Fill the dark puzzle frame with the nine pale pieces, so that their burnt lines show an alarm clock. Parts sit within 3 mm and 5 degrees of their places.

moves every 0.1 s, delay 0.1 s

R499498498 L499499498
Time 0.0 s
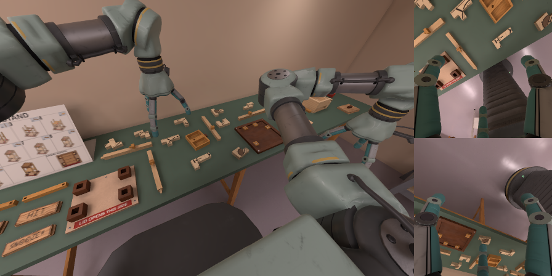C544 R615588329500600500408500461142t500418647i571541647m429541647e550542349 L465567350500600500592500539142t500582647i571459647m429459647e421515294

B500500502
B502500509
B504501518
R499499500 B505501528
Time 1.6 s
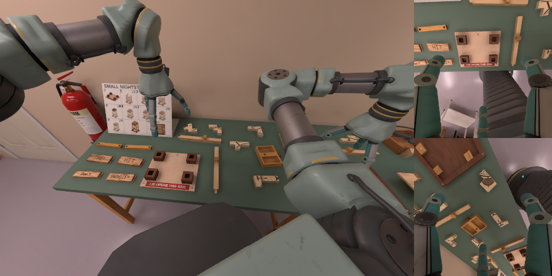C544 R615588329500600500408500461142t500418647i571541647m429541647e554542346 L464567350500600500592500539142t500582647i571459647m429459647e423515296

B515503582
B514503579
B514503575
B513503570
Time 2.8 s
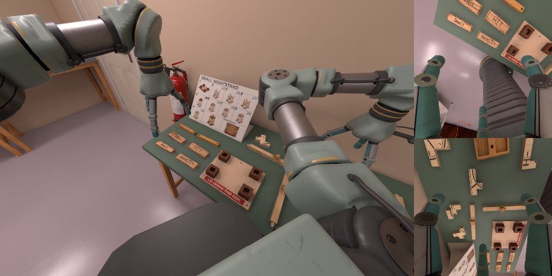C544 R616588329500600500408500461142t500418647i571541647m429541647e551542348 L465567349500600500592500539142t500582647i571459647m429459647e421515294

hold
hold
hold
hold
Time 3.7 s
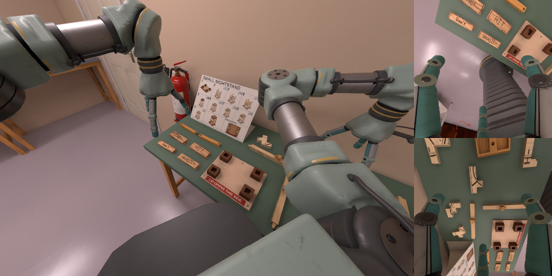C544 R615588329500600500408500461142t500418647i571541647m429541647e550542348 L464567350500600500592500539142t500582647i571459647m429459647e421515294

hold
R500498499500501499500
R502497498499502499500
R504495498498503498500
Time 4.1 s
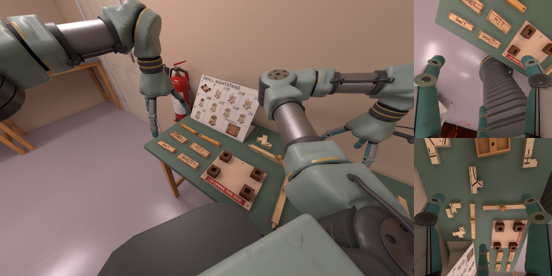C544 R616588329500600500408500461142t500418647i571541647m429541647e550542349 L464567350500600500592500539142t500582647i571459647m429459647e421515294

R506494497497504497500
R507493496497506495500
R508492496496507494500
R510490496495509493500
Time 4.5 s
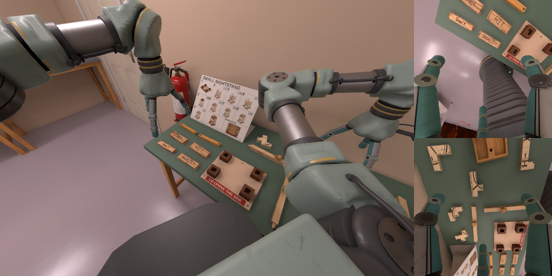C544 R618587328504600496406503466142t500418647i571541647m429541647e551544349 L464567350500600500592500539142t500582647i571459647m429459647e421515294

R511488496495510492500
R512486496494511491500
R513485496494512490500e502516500
R514484497493513489500e502517500
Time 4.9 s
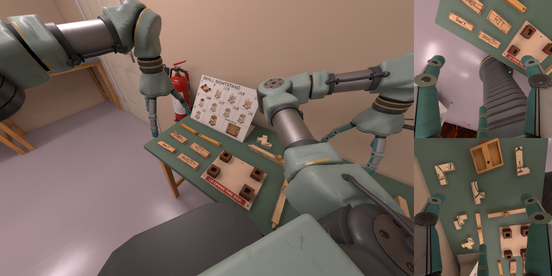C544 R622583327512599489403509476142t500418647i571541647m429541647e551548349 L464567350500600500592500539142t500582647i571459647m429459647e421515294

R515482497493515487500e502517500
R514480497493516485500
R514478498493516483500
R513476499493517481500
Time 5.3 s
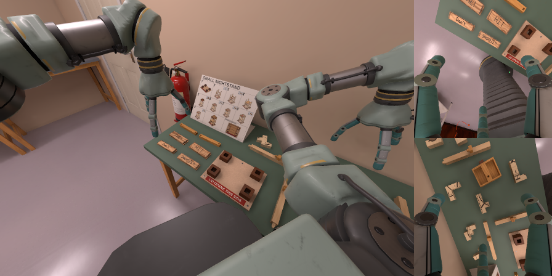C544 R627578326523595479403522491142t500418647i571541647m429541647e552553349 L464567350500600500592500539142t500582647i571459647m429459647e421515294

R512474501493518480500
R511473503493518478500e505527497
R510471504493518476500e506528496
R508470507494518473500e505530495
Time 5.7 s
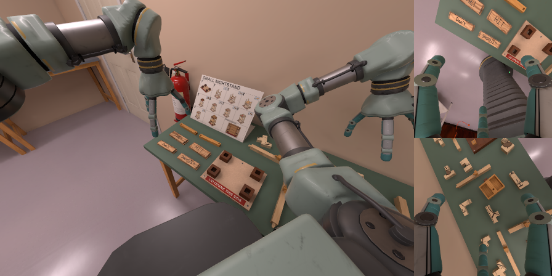C544 R631570327538586465410543507142t500418647i571541647m429541647e554561348 L464567350500600500592500539142t500582647i571459647m429459647e421515294

R505470509495518471500e506530494
R502470512496518468500e506531493
R499470515497517466500e507532492
R496471518497516464500e508532491
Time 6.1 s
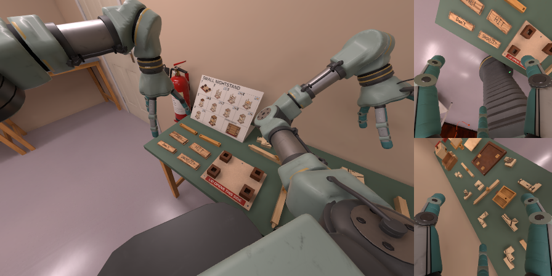C544 R634560330555568451432570520142t500418647i571541647m429541647e556571347 L464567350500600500592500539142t500582647i571459647m429459647e421515294

R492472521498514462500e510534489
R488474524499512460500e510534487
R484477527500509457500e511535486
R480481530500506455500e511535484
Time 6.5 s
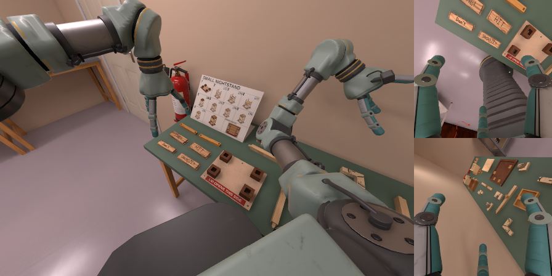C544 R632551337569540440470592526142t500418647i571541647m429541647e559581343 L464567350500600500592500539142t500582647i571459647m429459647e421515294

R476486533501503453500e512535483
R472492535502500452500e513534481
R468498537503496451500e514534479
R465505538503492450500e515533478
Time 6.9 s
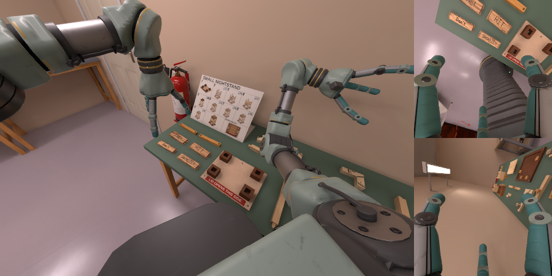C544 R624545348578501437521594527142t500418647i571541647m429541647e563592338 L464567350500600500592500539142t500582647i571459647m429459647e421515294

R462513538503487450500e516532476
R460521538502483450500e516531474
R459527535501479449500e518529473
R459530530500476448500e520526473
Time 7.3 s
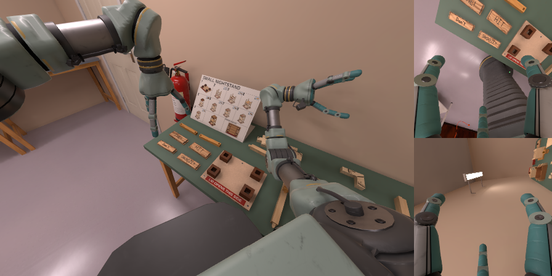C544 R612549361575459448563569536142t500418647i571541647m429541647e568603330 L464567350500600500592500539142t500582647i571459647m429459647e421515294

R460526523499475445500e524520474
R461516516498477441500e529510479
R463504512497480436500e534499485
R464495511494484434500e537489491
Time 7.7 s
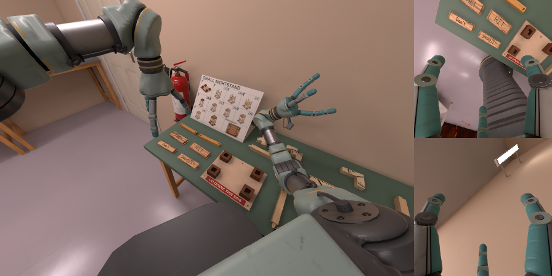C544 R599555370547419465581523555142t500418647i571541647m429541647e576611321 L465567350500600500592500539142t500582647i571459647m429459647e421515294

R466494513490487434500e538482495
R467499517485489435500e538477496
R464508524479495434500e541473496
R457520532476509431500e545468493
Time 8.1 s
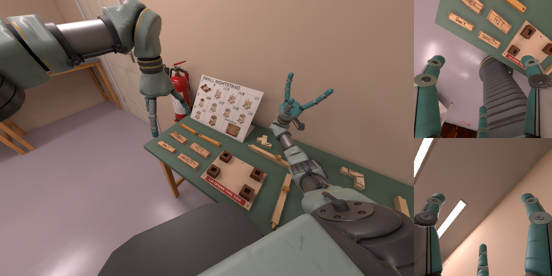C544 R586554375484404478569473567142t500418647i571541647m429541647e589607318 L464567350500600500592500539142t500582647i571459647m429459647e420515294

R452528535483524433500e546465491
R451533533497535439500e543465489
R455536528512537445500e538465489
R460539524522535448500e534465489
